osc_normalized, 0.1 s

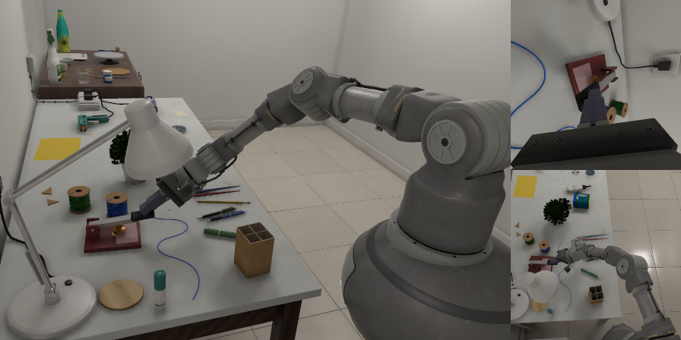R 712 -95 836, 59 51 -62, 47 41 78, 0. Camera 104 690 1438, 33 -84 -43, -91 -40 9

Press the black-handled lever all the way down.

[0.002, -0.002, -0.021, 0.000, 0.000, 0.000, 1.00]
